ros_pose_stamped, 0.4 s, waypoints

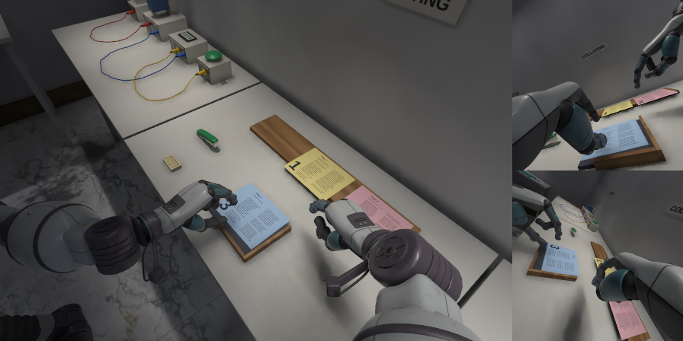R 680 -277 881, 9 16 -98, 48 86 18, 0, tips 44 96 117, 40 136 149, 8 50 80. L 554 -62 859, 66 -6 -75, -75 -21 -63, 17, tips 21 -32 154, 23 -84 155, 9 -55 93. Base. Camera 366 -424 1453, 41 53 -75, 79 -61 0
right_pose: {position: {x: 0.6798, y: -0.2769, z: 0.8808}, orientation: {x: 0.252, y: 0.964, z: 0.087, w: 0.022}}
right_gripper: {position: 0.0000}
right_thumb: {thumb_x: 0.0439, thumb_y: 0.0958, thumb_z: 0.1170}
right_index: {index_x: 0.0401, index_y: 0.1363, index_z: 0.1493}
right_middle: {middle_x: 0.0077, middle_y: 0.0498, middle_z: 0.0800}
left_pose: {position: {x: 0.5539, y: -0.0619, z: 0.8594}, orientation: {x: -0.722, y: 0.596, z: -0.290, w: 0.199}}
left_gripper: {position: 0.0167}
left_thumb: {thumb_x: 0.0214, thumb_y: -0.0321, thumb_z: 0.1537}
left_index: {index_x: 0.0229, index_y: -0.0837, index_z: 0.1547}
left_middle: {middle_x: 0.0086, middle_y: -0.0546, middle_z: 0.0931}
base: {forward: 0.0000, left: 0.0000, turn_left: 0.000}

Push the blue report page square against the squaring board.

right_pose: {position: {x: 0.6801, y: -0.2767, z: 0.8809}, orientation: {x: 0.252, y: 0.964, z: 0.087, w: 0.022}}
right_thumb: {thumb_x: 0.0438, thumb_y: 0.0957, thumb_z: 0.1171}
right_index: {index_x: 0.0400, index_y: 0.1358, index_z: 0.1497}
right_middle: {middle_x: 0.0076, middle_y: 0.0494, middle_z: 0.0807}
left_pose: {position: {x: 0.5433, y: 0.0065, z: 0.9119}, orientation: {x: -0.675, y: 0.691, z: -0.186, w: 0.179}}
left_thumb: {thumb_x: 0.0215, thumb_y: -0.0318, thumb_z: 0.1534}
left_index: {index_x: 0.0227, index_y: -0.0839, index_z: 0.1547}
left_middle: {middle_x: 0.0086, middle_y: -0.0549, middle_z: 0.0928}
base: {forward: 0.0001, left: 0.0000, turn_left: 0.000}
